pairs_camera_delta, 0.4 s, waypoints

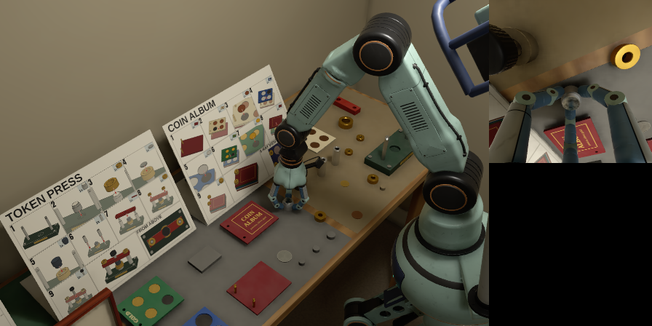R 122 111 1587, 0 76 65, -10 64 -76, 26, tips 0 -20 146, 19 11 146, -19 11 146. Base. Camera 1132, 0 -76 -65

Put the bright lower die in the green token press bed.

position x=+28 y=-52 z=-20 rotation rx=+0.1 ry=+5.1 rz=+4.6 grip=-15 thumb thumb_x=+0 thumb_y=+12 thumb_z=-5 index index_x=-16 index_y=-9 index_z=-8 middle middle_x=+17 middle_y=-8 middle_z=-8 | base forward=+0 left=+0 turn_left=+0.0
